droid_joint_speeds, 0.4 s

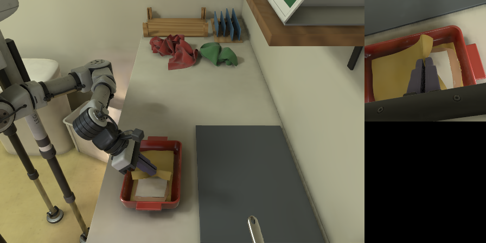R joints -85 84 82 137 127 94 -79, 672 171 962, 54 34 -77, 53 -85 0, 3. Torso joints 623. Base. Camera 1047 -235 1604, -42 64 -65, 84 55 0

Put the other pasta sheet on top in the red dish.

[0.08, -0.02, 0.07, -0.02, 0.07, 0.01, -0.07, 0.63, 0.000, 0.000, 0.000, 0.000]
